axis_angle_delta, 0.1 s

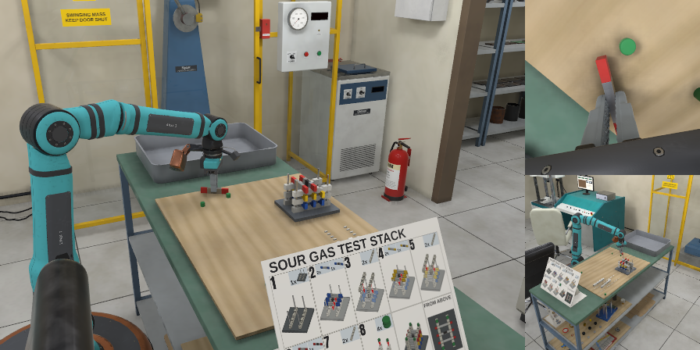R 276 554 35, 0 0 -100, 31 -95 0, 9. Base. Camera 1065 -829 758, -37 84 -39, 92 40 1

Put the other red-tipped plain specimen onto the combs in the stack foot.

position: 0.6 0.1 3.0; rotation: 0.40 0.04 -0.92 1.1; gripper: 0.0
base: 0.0 0.0 0.0
